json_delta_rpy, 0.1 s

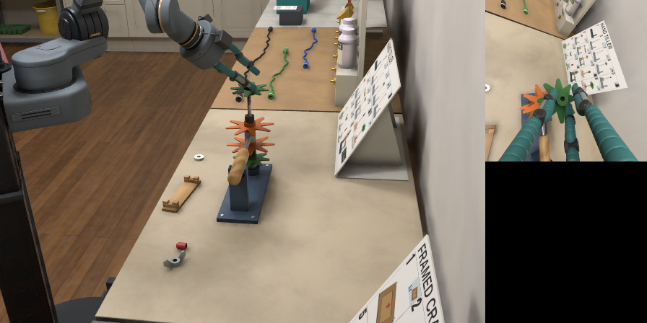R 540 -165 279, 72 17 -67, 65 15 74, 36. Base. Camera 43 -1511 792, 29 84 -46, 94 -35 -4

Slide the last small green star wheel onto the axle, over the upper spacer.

{"arm": {"position": {"x": -0.2, "y": 0.9, "z": -0.6}, "grip": 0.24}}
